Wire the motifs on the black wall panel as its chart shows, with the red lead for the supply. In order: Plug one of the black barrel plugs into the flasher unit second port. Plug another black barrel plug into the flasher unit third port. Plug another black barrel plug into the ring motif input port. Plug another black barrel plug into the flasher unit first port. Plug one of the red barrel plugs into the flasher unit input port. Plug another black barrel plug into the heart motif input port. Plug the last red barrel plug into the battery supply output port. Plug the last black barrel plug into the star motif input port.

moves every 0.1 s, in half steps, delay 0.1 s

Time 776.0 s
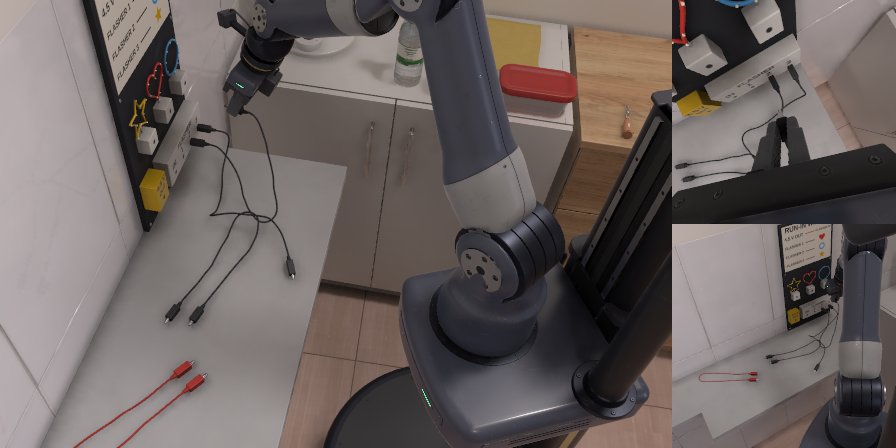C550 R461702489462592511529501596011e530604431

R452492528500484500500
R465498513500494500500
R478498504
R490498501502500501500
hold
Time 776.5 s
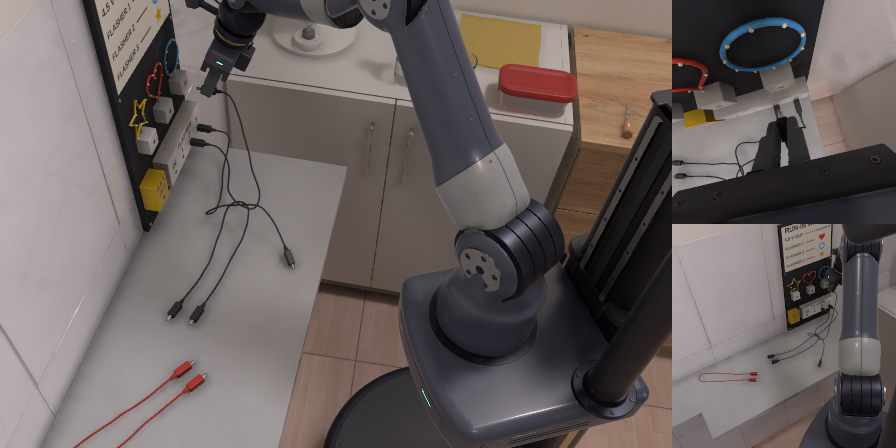C550 R450701495461592506518501598011e525609436

hold
hold
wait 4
R496498507
R488500514
R486500514
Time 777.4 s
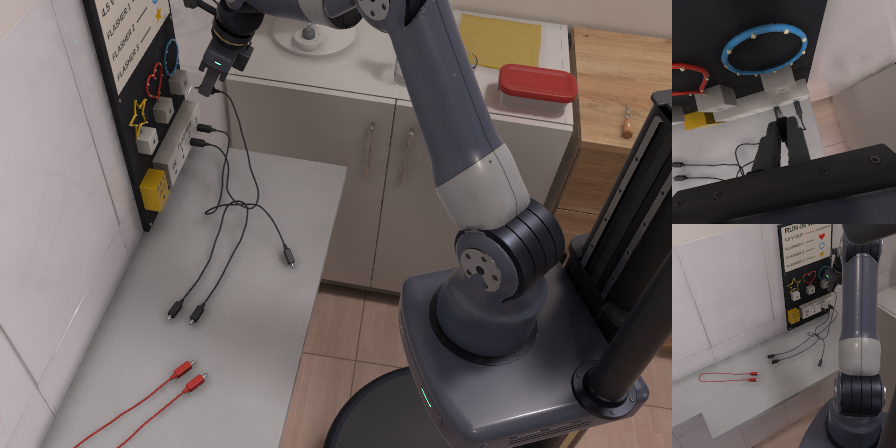C550 R450701496460592506518501598011e524611437

R484500509
R488498504
R489498502
R490498501
R490498501
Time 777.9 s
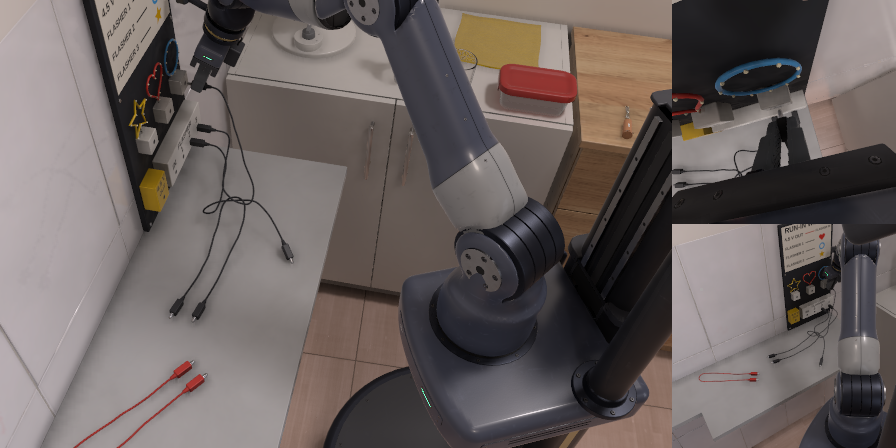C550 R446701498460592506518501598011e523613438

R487498501
R484500502
R482500502
R479500503
R482500502502500504500
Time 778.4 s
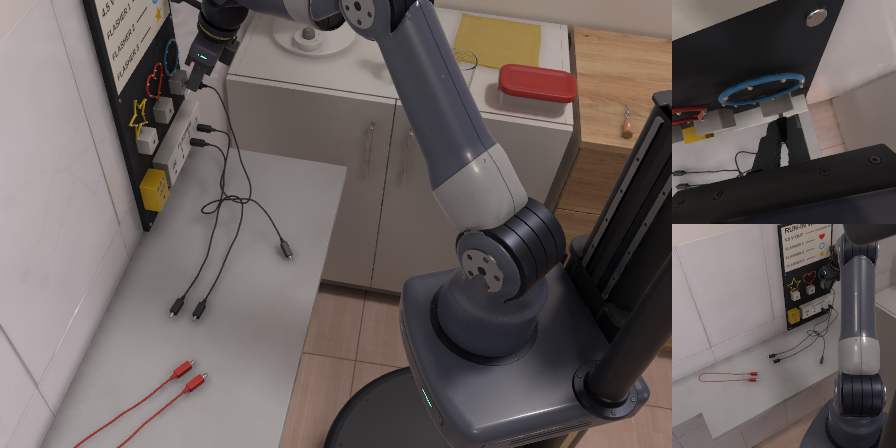C550 R444701499462592506518501598011e521614439

hold
hold
hold
R494500501
R498500499
R501500498
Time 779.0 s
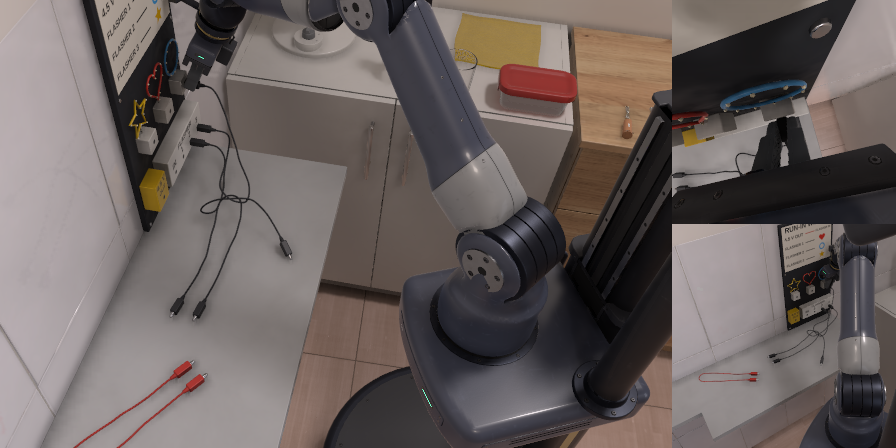C550 R443701499461592506518501598011e521615439

R504500498
hold
hold
R504500498500500500511
hold
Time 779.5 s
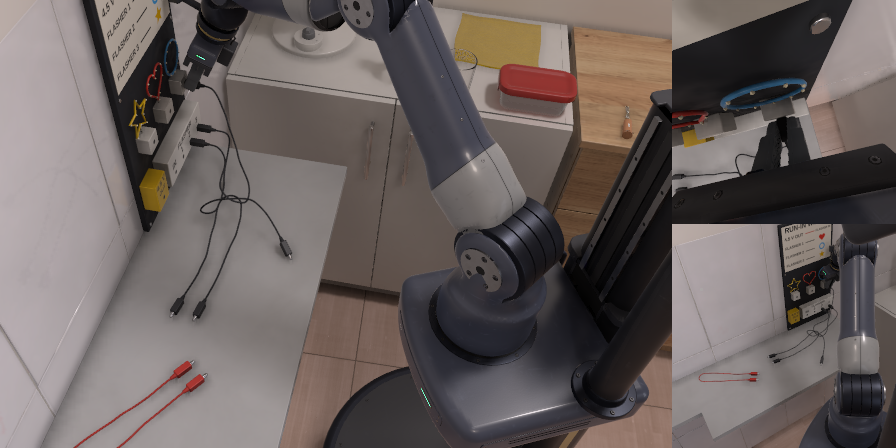C550 R443701499460591507518500598011e521614438

hold
hold
R504492498
R507486497
R516478491
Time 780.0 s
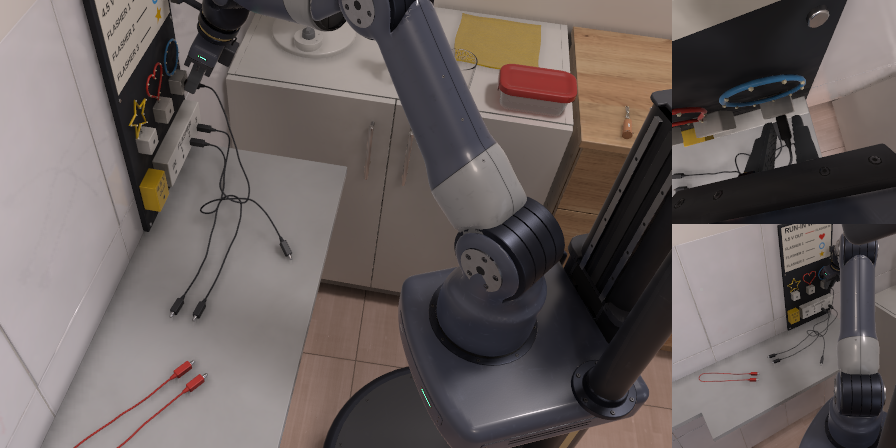C550 R444700499460591507518500598022e522613438

R526468483498496499500
R535472463500488500500
R536490432500480500500
R533508404500468500500
R525524387500454500500
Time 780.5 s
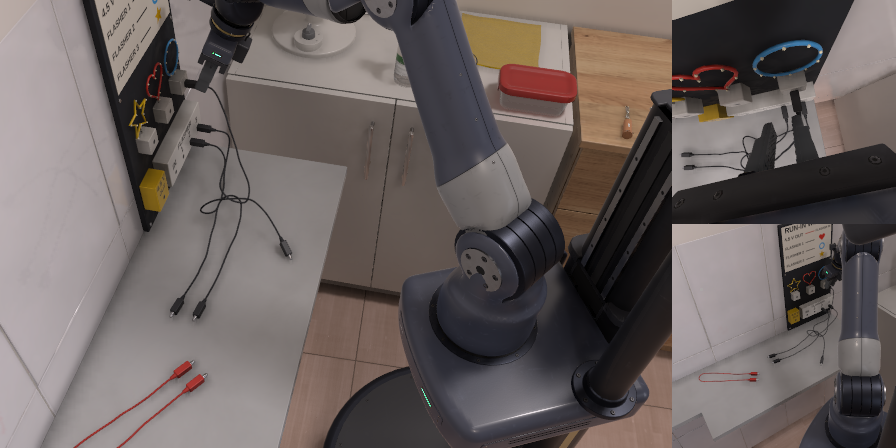C550 R451695490459591503509501600022e528606432

R519534382500444500500
R514538382500440500500
R510540389500440500500
R506540394499438502500
R506542394497438501500
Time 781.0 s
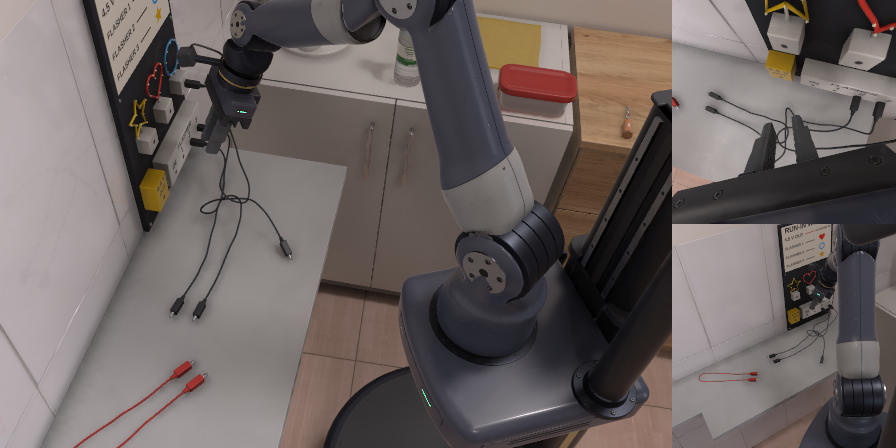C550 R456704459462591483459500591022e529601423

R507544389498438499500
R504546390500440500500
R501552390499444502500
R501558395497450501500
R499558412498460499500
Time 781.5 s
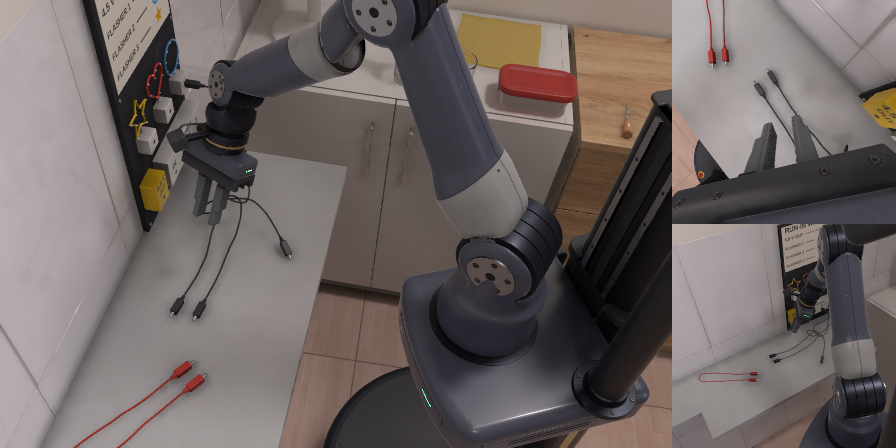C550 R457719426479591463413500550022e518604418

R496558430500472500500
R497554455499486502500
R498544474499494502500
R499528487
R499514494
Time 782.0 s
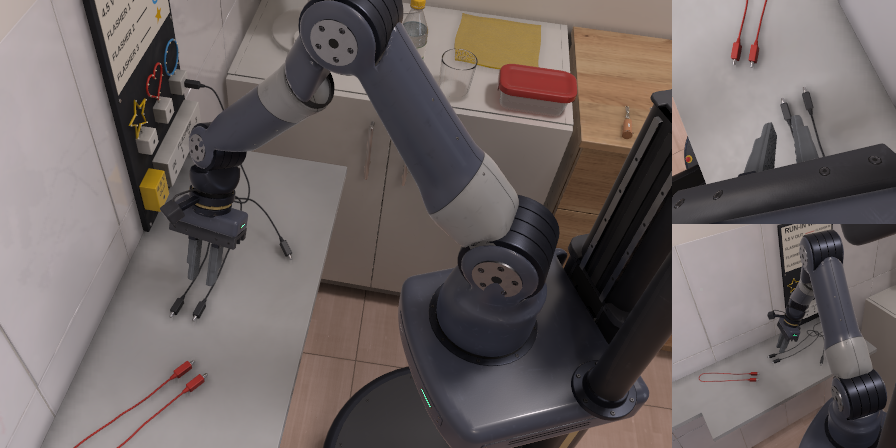C550 R456733412486590460406500533022e510610416

R501506498500500500500
hold
hold
R499504497
R497510493
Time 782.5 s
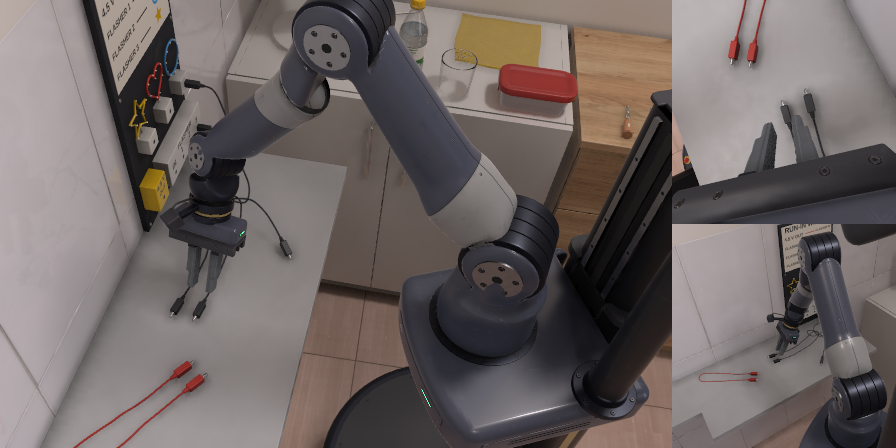C550 R456735411486590460406500533022e508612416

R495522489500498500500
R494536487500496500500
R494542487
R497540491
R499530494
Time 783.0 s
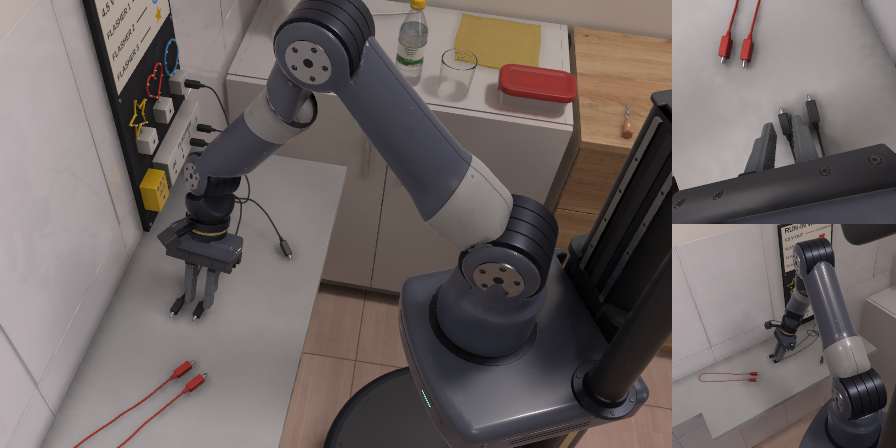C550 R454744408487590459405500531022e503617416

R499518497
hold
hold
R501500498500500500478
hold
hold
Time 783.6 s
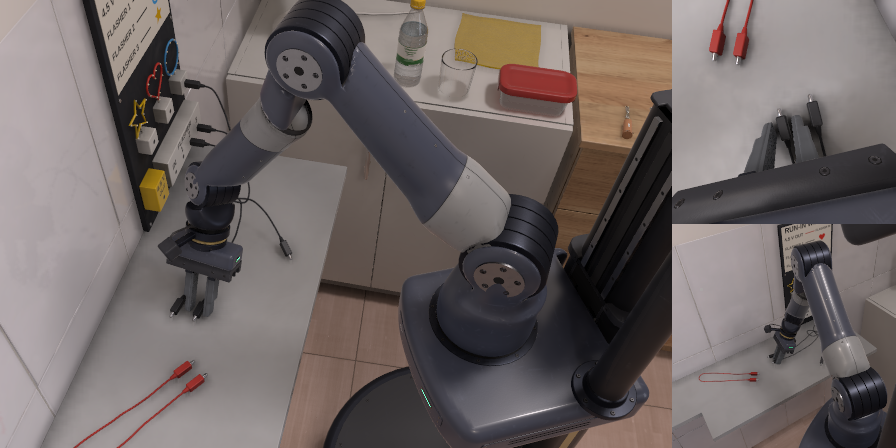C550 R454747407487590459405500531016e500620417

R500500500
hold
R502492501
R502480501
R502464504500502500500
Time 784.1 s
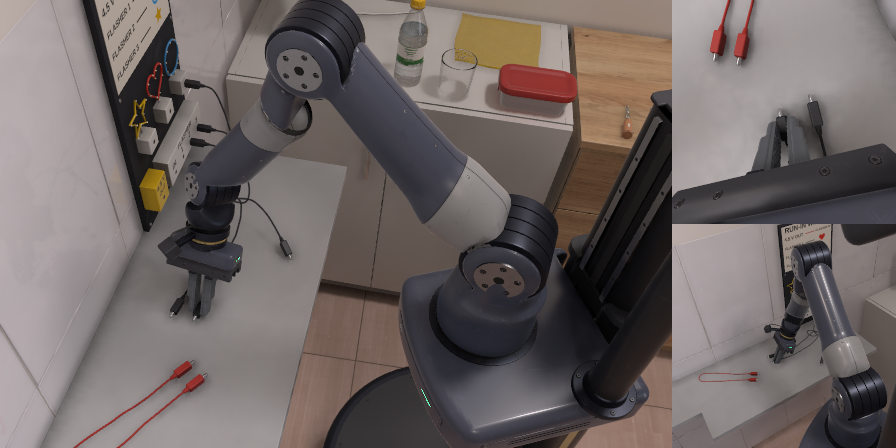C550 R454746407487590459405500531011e502618416

R502450511500506500500
R505438532500516500500
R511436556500528500500
R513440581500542500500
R512446600500552500500
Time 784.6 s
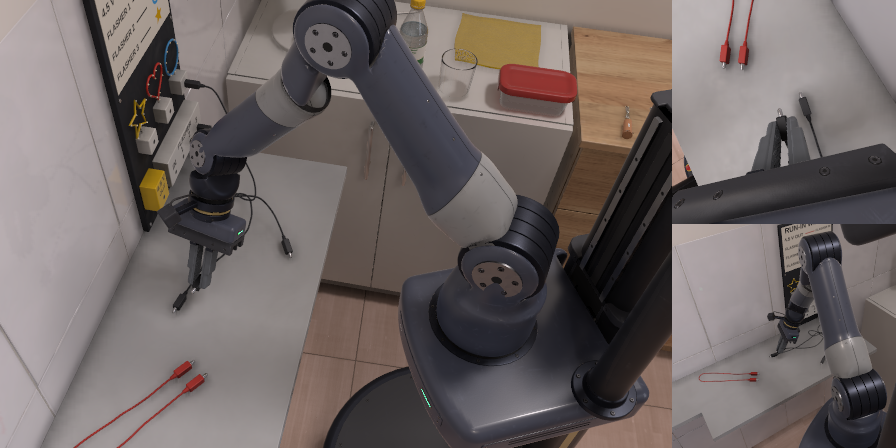C550 R455733414482590461410500543011e510610417

R511456602500556500500
R512462597500558500500
R509464595500560500500
R505466593500560500500
R503464596500560500500
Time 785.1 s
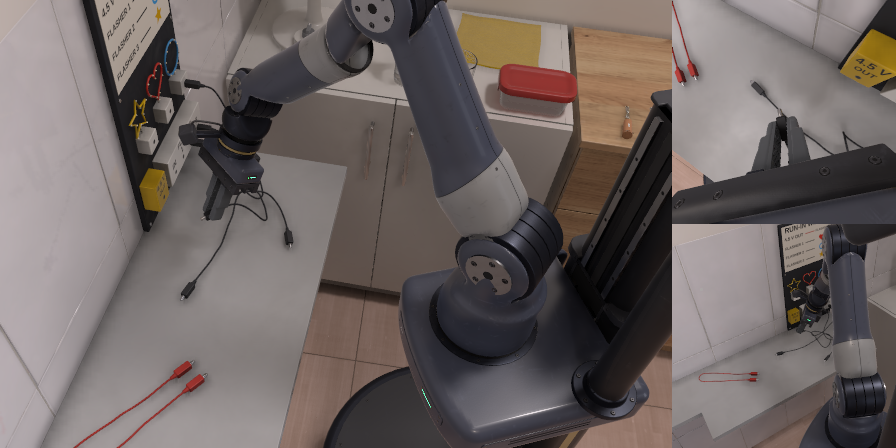C550 R458721441465590475444501583011e524603423

R500464597502560501500
R494474602502560501500
R484492603500556500500
R474528579500548500500
R468560548502536501500
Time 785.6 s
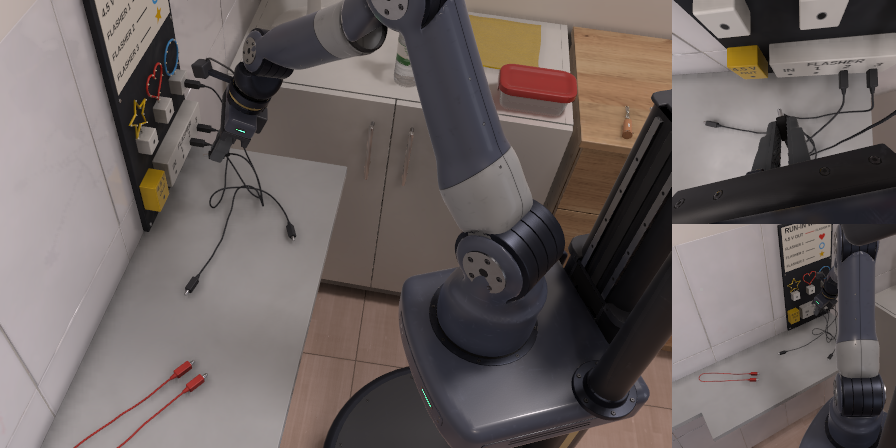C550 R456714469457590498498501600011e527604428

R469566525502524501500
R476554510500512500500
R484536502
R490520501
R496510499
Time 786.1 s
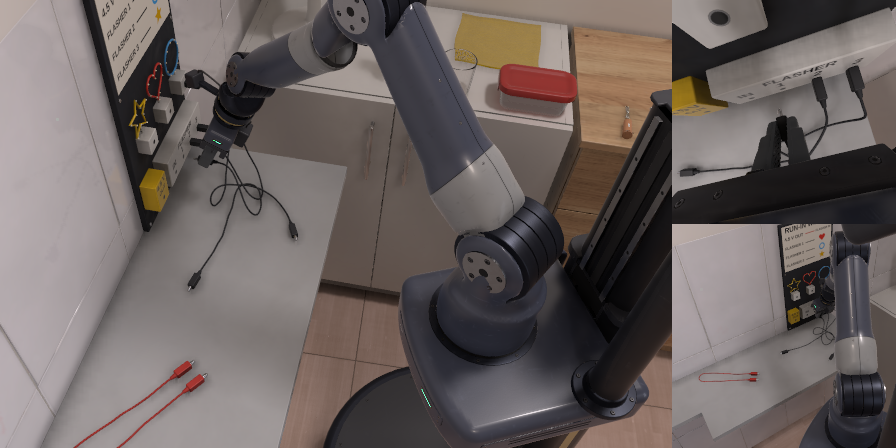C550 R449729477458590507518501598011e517614434

hold
hold
hold
R496500507502500501500
R490500515
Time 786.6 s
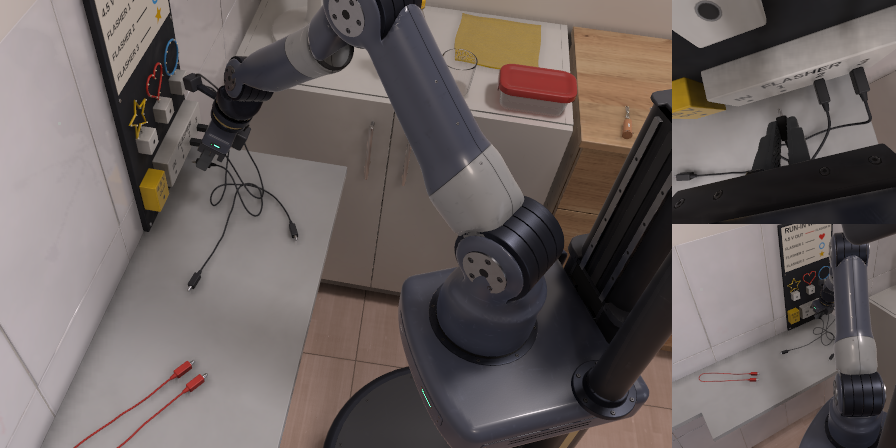C550 R448729477457590507517501598011e517614435

R488500514
R489500509
R489498505
R492498502
R490498501
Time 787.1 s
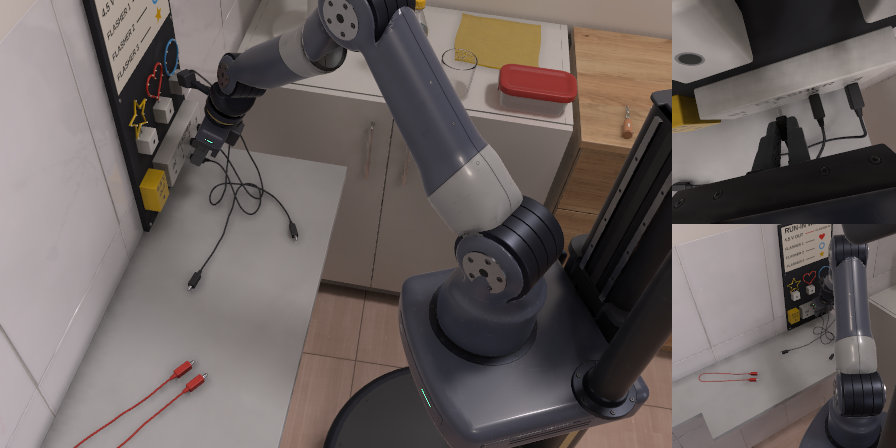C550 R445730480457590507518500598011e516617436

R490500501
R488498499
R486498500
R482498502
R479498503
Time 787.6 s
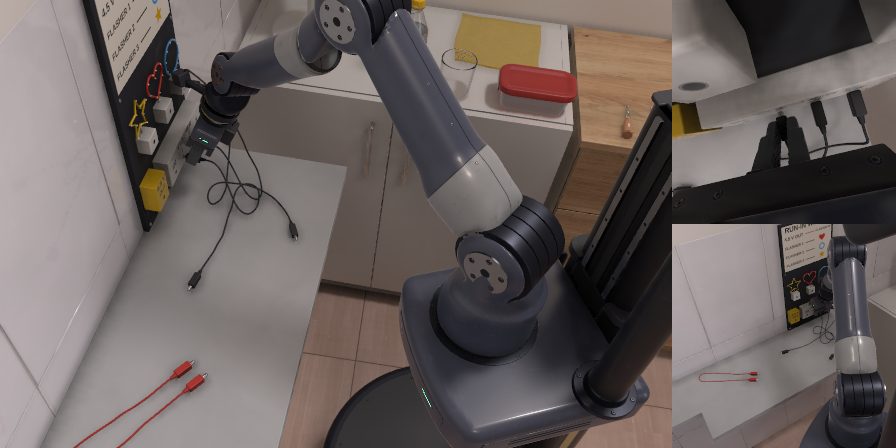C550 R443730480458591507518501598011e514618436

hold
hold
hold
R494498501
R498498499
R501498498
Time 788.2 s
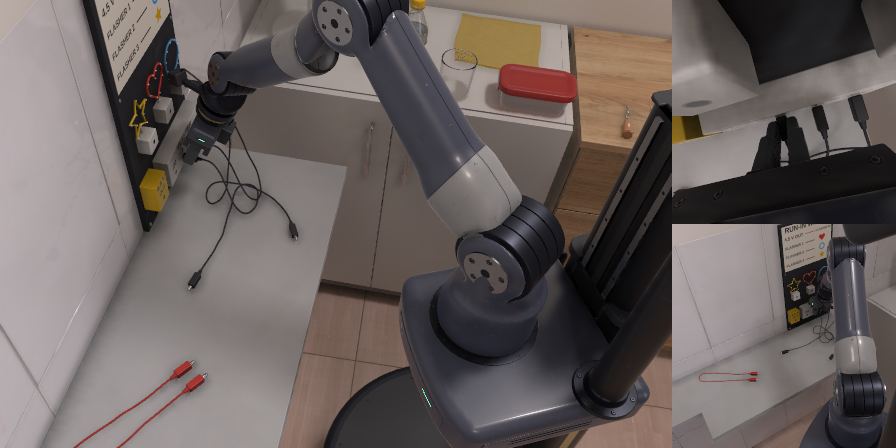C550 R442730481458590507518501598011e514619436

R504498498
hold
hold
R504498498500500500511
hold
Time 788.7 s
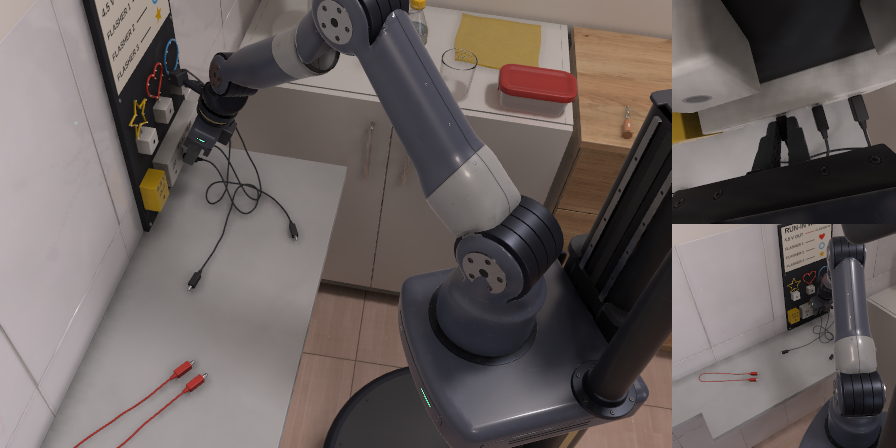C550 R442730481457590507518500598011e514618436

hold
hold
R501494498
R504484498
R509470497500502500500
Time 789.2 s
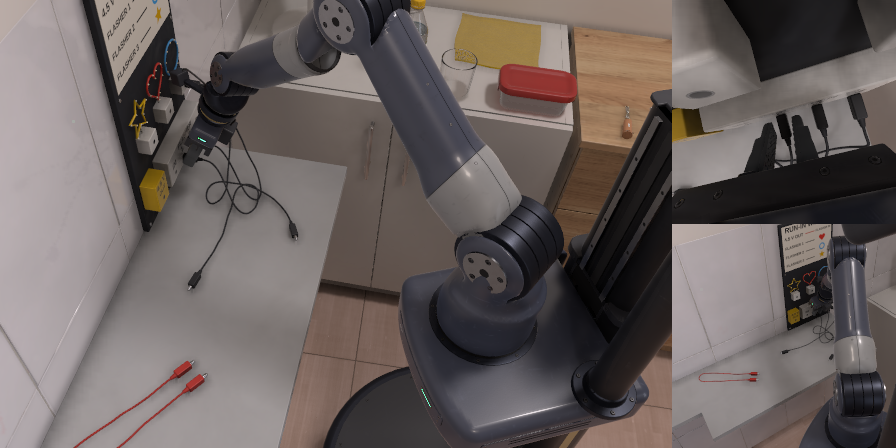C550 R443728480457590507518500598022e515617436

R513456494500504500500
R517438490500512500500
R523422480500522500500
R525428456500532500500
R524456425500544500500
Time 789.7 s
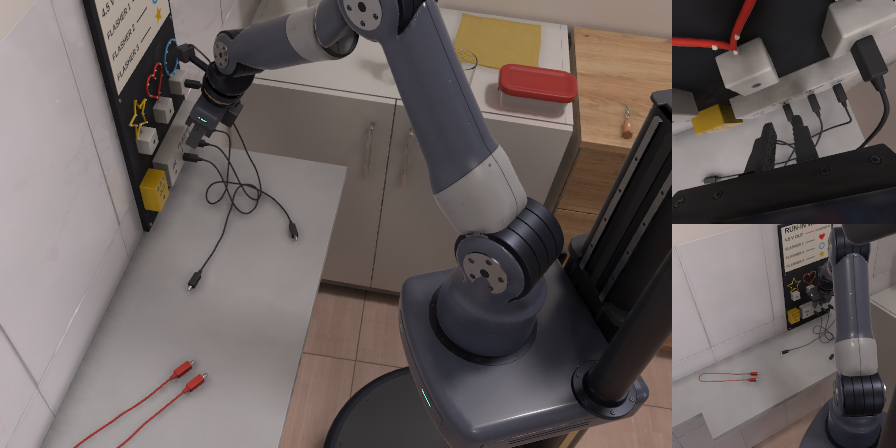C550 R447713477458590513530500595022e521608429

R520482405500550500500
R514502411499546502500
R509514419497546501500
R507518418497548501500
R504516418497550501500
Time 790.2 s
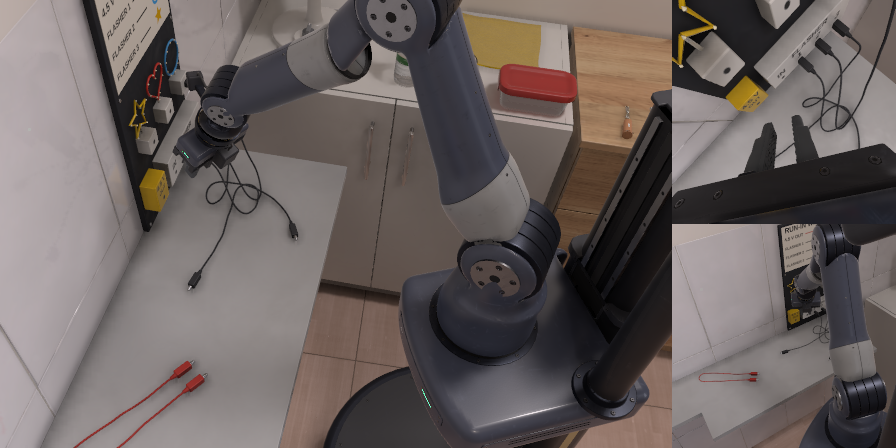C550 R451711454468590529568500573022e525599412

R504516416498554499500
R504516411500560500500
R502516407499562502500
R502516407497562501500
R503516406497564501500
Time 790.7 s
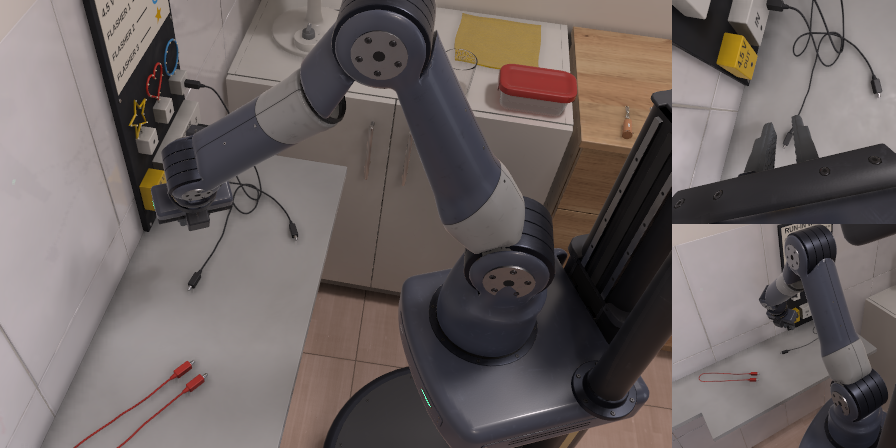C550 R452716429488590542596500528022e518600399

R501516405499562502500
R500518399498562499500
R500518396498562499500
R501520390497562501500
R503524384497562501500
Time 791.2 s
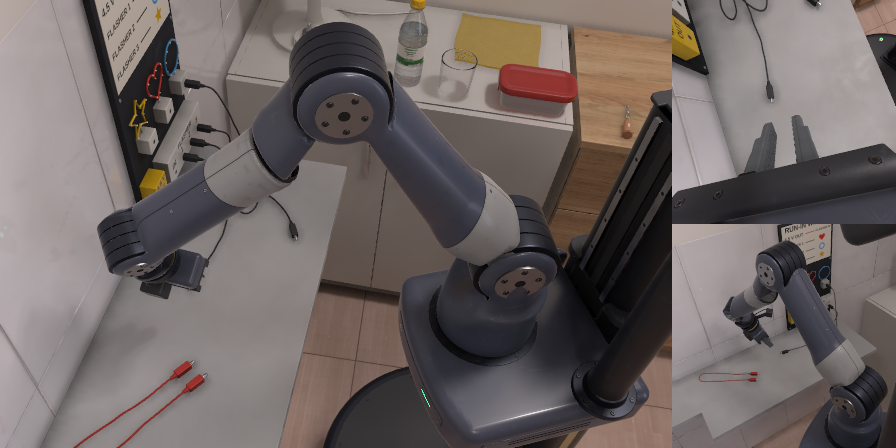C550 R452721401513590541595500469022e507608386

R502526386497554501500
R503528396499544502500
R506534412499534502500
R509538443498520499500
R510538471498510499500
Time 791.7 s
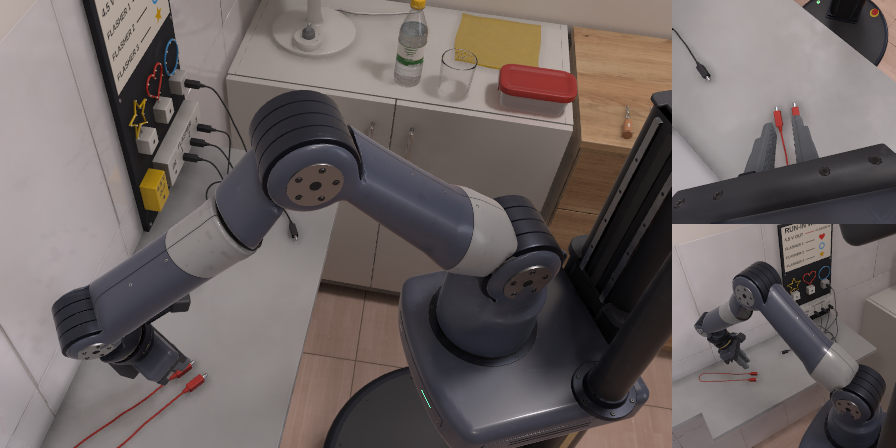C550 R453729373528590532574501433022e498619373

R508530491
R508518503
hold
hold
hold
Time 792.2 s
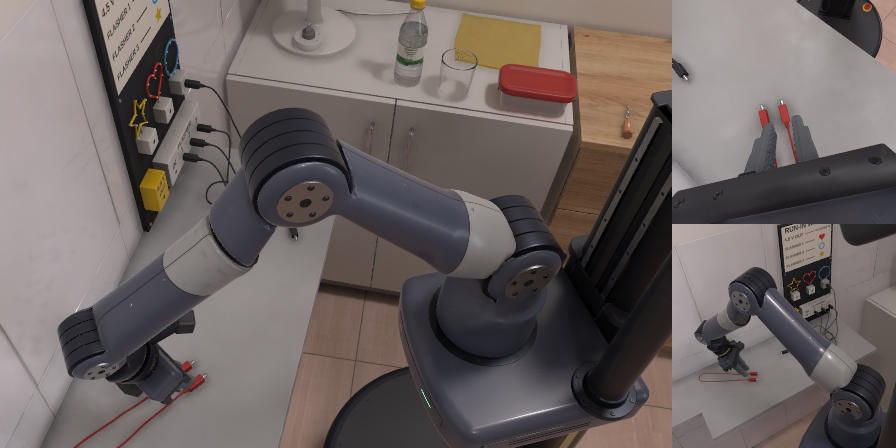C550 R455735371530590531572500431022e496623370

hold
hold
R502498504
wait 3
R504504505
R507512507
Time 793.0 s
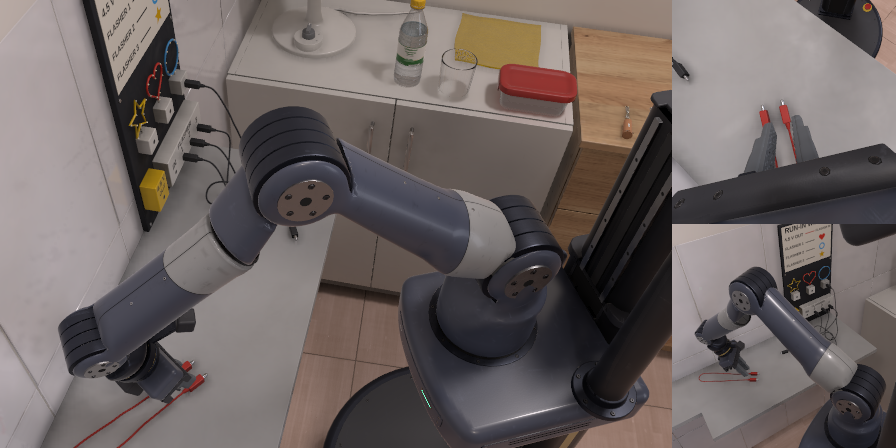C550 R455735371530590531572500431022e496623371

R511524509499502502500
R511534512499504502500
R511542512
R509540508
R506530506
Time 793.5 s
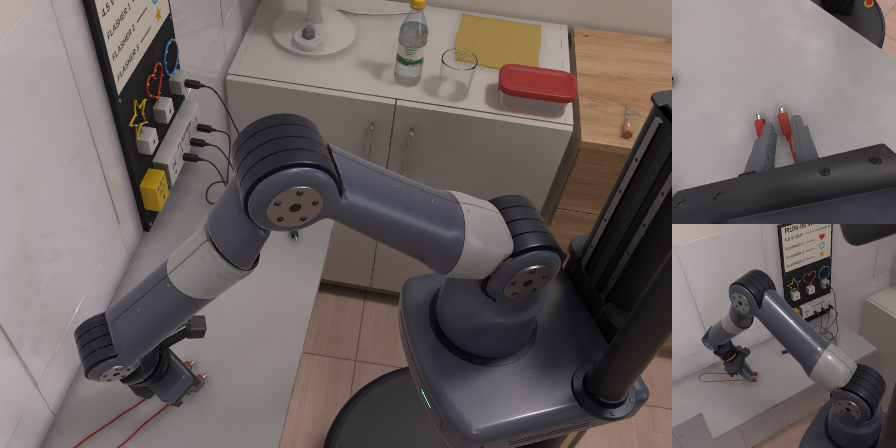C550 R457745374530591530571500429022e493627371

R504518505
hold
hold
R502502501500502500478
hold
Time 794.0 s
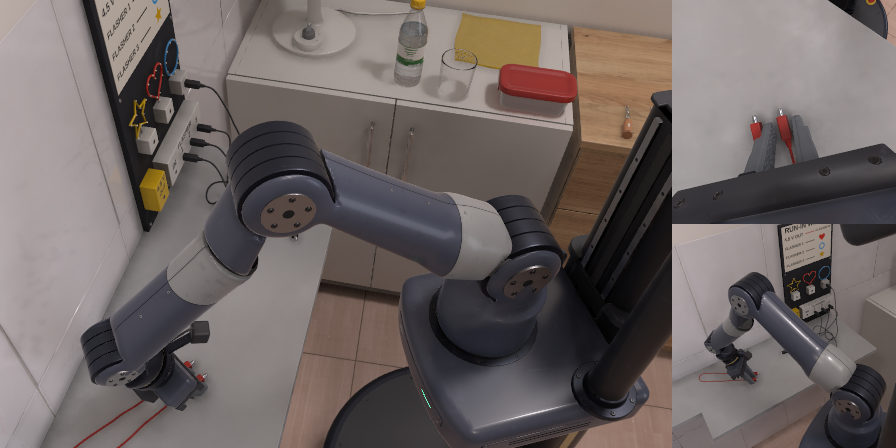C550 R457747375530591530571500429022e492628371

hold
hold
R502500501
R506494502
R512484501
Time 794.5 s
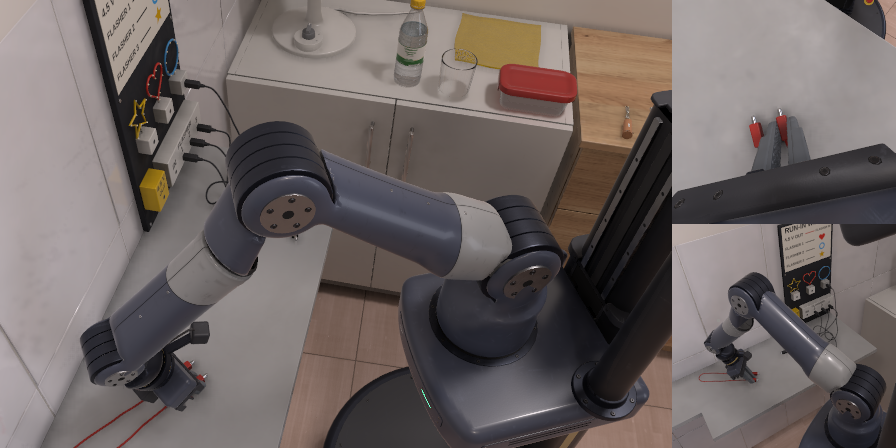C550 R458747375530590530570500429011e492628371

R522468503500496500500
R532456510500492500500
R539448531500482500500
R543448555500470500500
R542452584500456500500
